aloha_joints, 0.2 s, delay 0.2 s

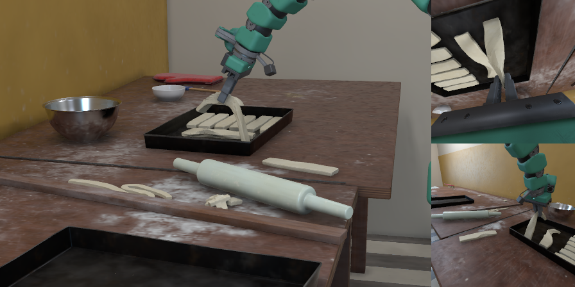R joints -31 16 9 16 -1 14 -23, 717 302 131, 36 29 -89, -63 78 0, 9. Torso joints 266. Camera -888 1278 474, 83 -49 -24, -51 -86 -1
[-0.539, 0.282, 0.150, 0.275, -0.010, 0.243, -0.409, 0.08, 0.266]

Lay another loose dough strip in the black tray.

[-0.590, 0.337, 0.168, 0.234, 0.054, 0.226, -0.458, 0.08, 0.266]
